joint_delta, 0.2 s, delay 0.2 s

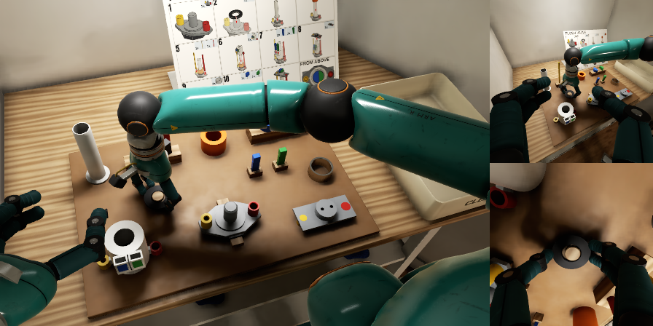R joints 84 18 -70 45 -102 81 -139, 575 -42 37, -1 0 -100, 100 4 -1, 51, tips 0 -35 146, 12 33 147, -12 34 147. L joints 39 21 22 130 -109 99 -101, 449 154 341, 53 -77 -36, -82 -57 3, 60, tips 0 39 146, 12 -38 147, -12 -38 147. Torso joints 478. Base. Camera 145 207 770, 39 -47 -79, -72 -69 6

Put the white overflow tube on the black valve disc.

R511546508586510533541483t500513498i500491499m500491499 L510527416449439451509493t500494499i500505499m500505499
